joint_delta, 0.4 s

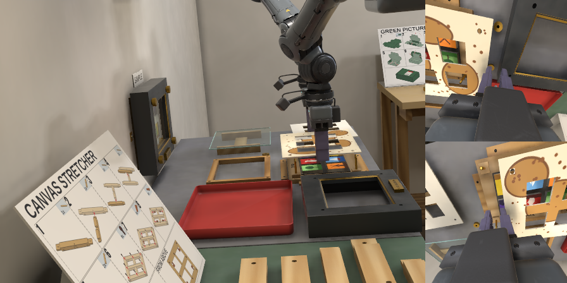R joints 85 3 -123 116 -62 -18 19, 260 -21 971, 0 -1 -100, -1 100 -1, 21. L joints 79 62 -121 131 -60 -30 -27, 256 279 970, 0 1 -100, 0 100 1, 21. Torso joints 594. Base. Camera 344 1739 1349, 11 -97 -22, -99 -9 -10

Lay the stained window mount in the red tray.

R500501502502505498499502 L499500502502507503497502 B528599500
